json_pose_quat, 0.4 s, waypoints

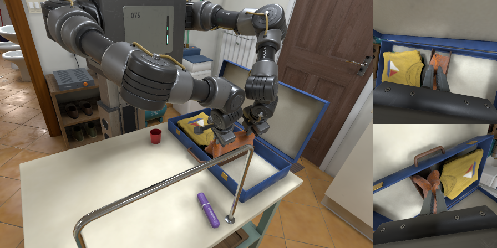R 437 77 129, -31 41 -86, -88 21 42, 8. L 486 223 129, -31 39 -86, 88 -22 -42, 8. Base. Camera 787 -514 624, -55 63 -54, 72 69 7
{"right": {"position": [0.437, 0.077, 0.129], "rotation": [0.005, 0.568, -0.778, -0.268], "gripper": 0.008}, "left": {"position": [0.486, 0.223, 0.129], "rotation": [0.261, -0.781, -0.568, 0.011], "gripper": 0.008}, "base": [0.000, 0.000, 0.000]}

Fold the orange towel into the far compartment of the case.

{"right": {"position": [0.460, 0.072, 0.124], "rotation": [-0.007, 0.580, -0.772, -0.262], "gripper": 0.002}, "left": {"position": [0.505, 0.220, 0.124], "rotation": [0.254, -0.774, -0.579, -0.004], "gripper": 0.006}}
